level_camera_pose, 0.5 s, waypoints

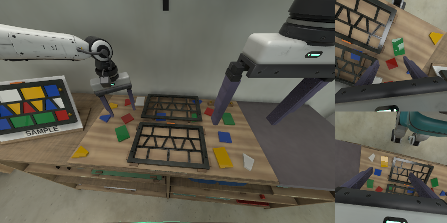R 184 203 174, 0 100 0, -100 0 0, 128. L -207 368 364, 0 100 -1, -89 -1 -46, 87. Base. Head 0 46. Camera 502, 0 72 70, 100 0 0
R546551293500600500400500500128 L448592341500600499411499454087 B500500500 E500500

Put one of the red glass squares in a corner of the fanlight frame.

L443611353500600500423500436069
